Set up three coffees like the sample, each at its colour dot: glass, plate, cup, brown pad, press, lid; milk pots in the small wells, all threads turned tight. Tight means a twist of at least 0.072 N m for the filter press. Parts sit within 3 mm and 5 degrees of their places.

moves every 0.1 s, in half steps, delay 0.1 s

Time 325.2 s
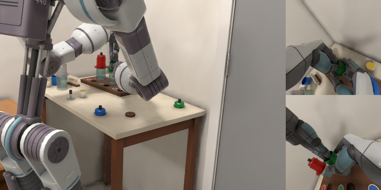C517 R462615748439524575577500563030t522523653i522590655m509556579e507590582 L462605749498600499504499400001t522453653i534431654m508432654e388589644

L498502502499608496500
L497502504499606496500t500488496
Rt498513498i502485497 L497502506499604496500
L497502506496602497500
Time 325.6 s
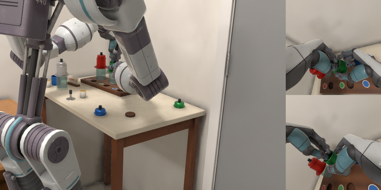C517 R462615748439524575577500563030t522523653i522590655m509556579e507590582 L461605749498600500444499417001t523453653i534431654m508432654e375585647

L499502506496600497500
L499502506496600497500
L501502506496602497500
L501502506498578498500
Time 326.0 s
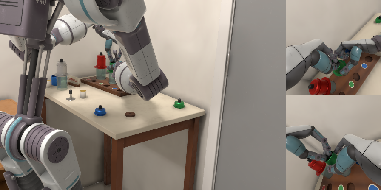C517 R462615748439524575578500563030t522523653i523590655m509556579e507590582 L461605749499600500402499482001t523453653i534431654m508433654e373572658

L501500504498540498500
hold
hold
hold
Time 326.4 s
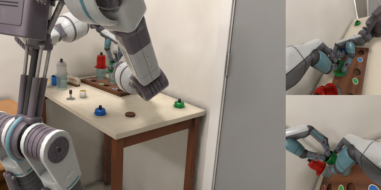C517 R462615748439524575577500563030t522523653i523590655m509556579e507590582 L461605750500600500400500499001t523453653i534430654m508433654e376569661

L504500503t500489496m500504498
Lt499493498i499502499m500501499
L504496501t499501499i500498500m501495500
L504494501500494500500t498506501i500495501m501492501
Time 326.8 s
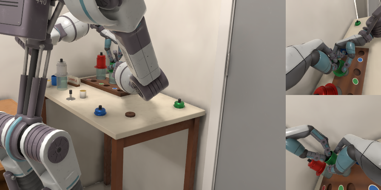C517 R463615748439524575578500563030t522523653i523590655m509556579e507590582 L461605750500600500400500499002t523453653i534430654m508432654e376568661

L504490501500462500500t498507501i500495501m501492501e490530476
L502490500500424500500e473554457
L499494496500402500500m500499500e469562448
L498496498502398500500t500500499
